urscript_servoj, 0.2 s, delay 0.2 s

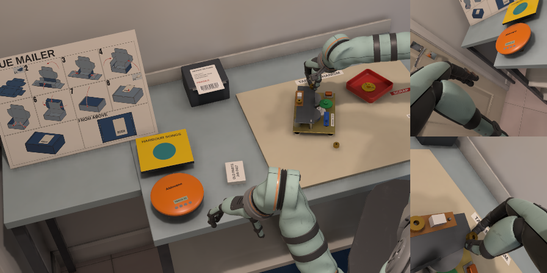R joints 1 65 -12 102 51 -77 89, 407 -514 66, -1 1 -100, 75 -67 -1, 3, tips 12 29 104, 13 52 105, 6 37 53. L joints 19 -5 -19 131 43 -146 74, 391 102 194, 0 0 -100, -100 0 0, 81, tips 13 10 103, 18 -89 104, 3 -89 105. Torso joints 330. Base. Camera 83 775 1222, 33 -62 -71, -92 -39 -8
servoj([0.0126, 1.1414, -0.2115, 1.7750, 0.8852, -1.3380, 1.5574]) # right
rq_move(246) # right
set_thumb([0.012, 0.029, 0.104]) # right
set_index([0.013, 0.052, 0.105]) # right
set_middle([0.006, 0.037, 0.053]) # right
servoj([0.3239, -0.0931, -0.3326, 2.2875, 0.7537, -2.5510, 1.2862]) # left
rq_move(0) # left
set_thumb([0.013, 0.010, 0.103]) # left
set_index([0.018, -0.089, 0.104]) # left
set_middle([0.003, -0.089, 0.105]) # left
set_torso([0.330])
set_base([0.000, 0.000, 0.0000])

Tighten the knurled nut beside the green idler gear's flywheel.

servoj([0.1938, 0.8781, -0.1632, 1.6743, 0.9439, -2.0806, 2.3014]) # right
rq_move(255) # right
set_thumb([0.014, 0.038, 0.101]) # right
set_index([0.015, 0.040, 0.101]) # right
set_middle([0.005, 0.037, 0.053]) # right
servoj([0.3241, -0.0941, -0.3349, 2.2871, 0.7521, -2.5516, 1.2874]) # left
set_base([0.000, 0.000, -0.0004])
